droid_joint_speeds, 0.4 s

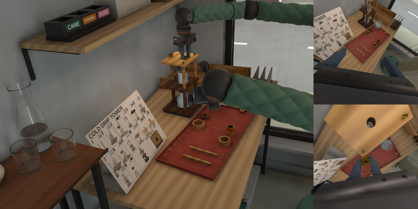R joints 92 30 -84 81 -89 97 -80, 908 -110 364, 0 0 -100, -75 -66 0, 26. L joints 91 77 -83 95 134 -72 -62, 760 486 431, 17 -75 -64, -97 -22 0, 110. Torso joints 759. Camera 710 1385 927, 21 -85 -49, -98 -20 -9

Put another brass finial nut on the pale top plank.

[-0.01, -0.01, 0.00, -0.09, -0.01, 0.00, -0.20, 0.86, 0.00, 0.00, 0.00, 0.00, 0.00, 0.00, 0.00, 0.00, 0.000]
